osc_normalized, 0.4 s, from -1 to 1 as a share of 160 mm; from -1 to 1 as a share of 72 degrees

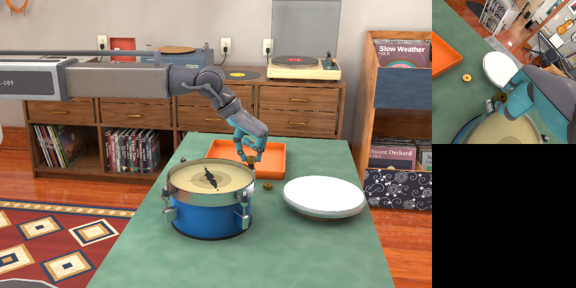R 818 -297 141, -2 0 -100, 94 -33 -2, 5, tips 15 28 121, 15 66 123, 7 32 74, -8 28 68, -16 30 58. Base. Camera 444 -1351 592, 24 91 -35, 97 -25 0

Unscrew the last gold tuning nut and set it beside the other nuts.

[-0.001, 0.010, 0.009, 0.005, -0.003, 0.651, 1.00, 0.002, 0.007, -0.001, 0.002, -0.012, -0.005, 0.000, 0.005, -0.015, 0.000, 0.000, -0.007, -0.002, 0.004, -0.007, 0.000, 0.000, 0.000]
